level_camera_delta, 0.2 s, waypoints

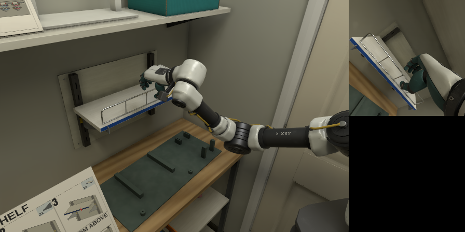R -70 388 788, -20 84 51, -79 -45 43, 36, tips 15 21 124, 21 72 125, 4 72 125, -13 73 121, -27 75 109. Base. Camera 830, 2 53 85, 100 -4 0

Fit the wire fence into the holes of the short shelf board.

R523493479500500499499t501501500r500500500l500500500 B500500500
